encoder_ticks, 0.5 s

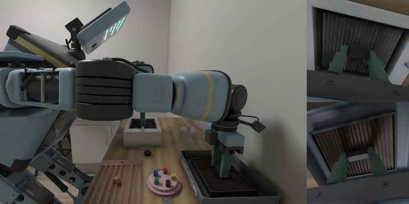R joints 125 36 -98 63 -85 85 -153, 651 -316 834, 0 0 -100, -1 -100 0, 39. L joints 137 12 -102 106 101 -78 89, 429 -7 869, 1 0 -100, -3 -100 0, 39. Torso joints 323. Base. Camera 424 -684 1093, 8 98 -18, 100 -8 2
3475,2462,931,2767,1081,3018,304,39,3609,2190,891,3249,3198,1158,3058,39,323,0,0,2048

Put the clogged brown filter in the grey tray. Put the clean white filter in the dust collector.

3472,2463,931,2767,1080,3015,304,58,3605,2191,890,3249,3195,1161,3058,58,323,0,0,2048
